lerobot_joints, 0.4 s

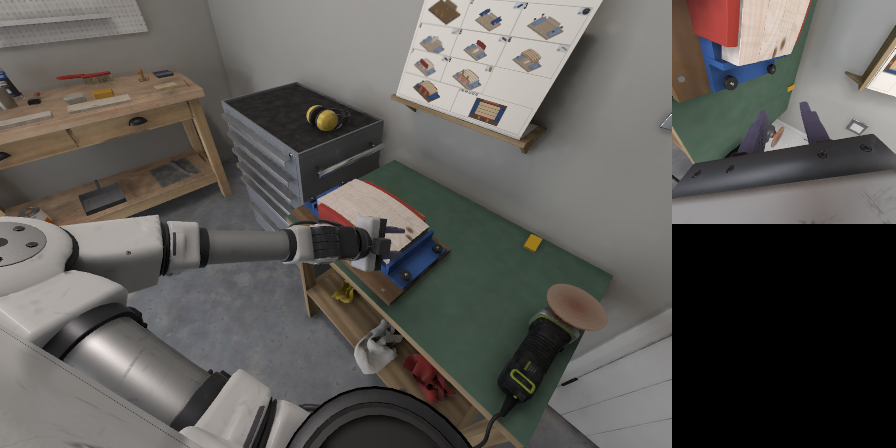R joints -93 111 110 135 127 -1 22, 680 50 192, 69 -56 -46, 63 14 77, 44. Torso joints 667. Base. Head 22 45. Camera 245 30 661, 66 27 -71, 37 -93 0
{"j1.pos": -93.0, "j2.pos": 111.3, "j3.pos": 109.8, "j4.pos": 135.3, "j5.pos": 126.8, "j6.pos": -1.3, "j7.pos": 21.7, "grip.pos": 40, "t1.pos": 667.2, "forward.pos": 0.0, "left.pos": 0.0, "turn_left.pos": 0.0, "pan.pos": 22.0, "tilt.pos": 44.9}

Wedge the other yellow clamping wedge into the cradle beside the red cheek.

{"j1.pos": -87.9, "j2.pos": 110.5, "j3.pos": 100.2, "j4.pos": 140.7, "j5.pos": 132.1, "j6.pos": 19.3, "j7.pos": 22.3, "grip.pos": 40, "t1.pos": 667.2, "forward.pos": 0.0, "left.pos": 0.1, "turn_left.pos": 0.0, "pan.pos": 21.9, "tilt.pos": 44.9}
